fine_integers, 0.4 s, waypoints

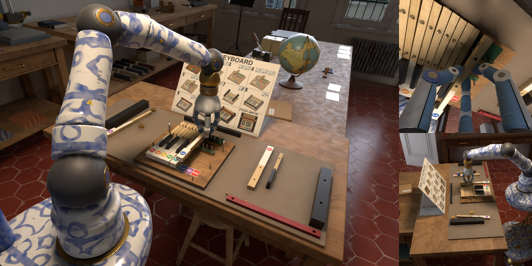R 528 -50 89, -1 0 -100, 1 -100 0, 17, tips 0 -13 147, 15 10 147, -15 10 147. Base. Camera -172 -371 585, 75 37 -55, 47 -88 5
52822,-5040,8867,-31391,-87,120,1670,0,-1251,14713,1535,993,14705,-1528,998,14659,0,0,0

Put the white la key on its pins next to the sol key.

52847,-4984,7856,-31373,-116,189,263,0,607,13649,885,-385,14157,-939,-296,14139,1,14,0
